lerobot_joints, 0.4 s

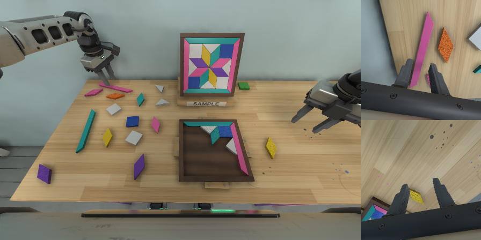R joints 56 88 -57 121 -92 89 -109, 330 -380 952, -1 0 -100, -63 -78 0, 47. L joints 90 33 -103 50 -82 80 -92, 588 313 911, 0 0 -100, -95 30 0, 33. Torso joints 419. Base. Head 0 55. Camera 112 0 1281, 57 0 -82, 0 -100 0
{"right_j1.pos": 55.5, "right_j2.pos": 88.2, "right_j3.pos": -57.3, "right_j4.pos": 121.2, "right_j5.pos": -91.5, "right_j6.pos": 89.2, "right_j7.pos": -108.5, "right_grip.pos": 43, "left_j1.pos": 89.7, "left_j2.pos": 33.4, "left_j3.pos": -102.8, "left_j4.pos": 49.7, "left_j5.pos": -81.9, "left_j6.pos": 80.2, "left_j7.pos": -92.0, "left_grip.pos": 30, "t1.pos": 418.8, "forward.pos": 0.0, "left.pos": 0.0, "turn_left.pos": 0.0, "pan.pos": 0.1, "tilt.pos": 55.0}

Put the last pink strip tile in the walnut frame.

{"right_j1.pos": 55.5, "right_j2.pos": 88.2, "right_j3.pos": -57.3, "right_j4.pos": 121.2, "right_j5.pos": -91.5, "right_j6.pos": 89.2, "right_j7.pos": -108.5, "right_grip.pos": 43, "left_j1.pos": 86.9, "left_j2.pos": 32.2, "left_j3.pos": -102.8, "left_j4.pos": 47.5, "left_j5.pos": -82.3, "left_j6.pos": 77.7, "left_j7.pos": -92.8, "left_grip.pos": 30, "t1.pos": 418.9, "forward.pos": -0.1, "left.pos": 0.0, "turn_left.pos": 0.0, "pan.pos": 0.0, "tilt.pos": 55.0}
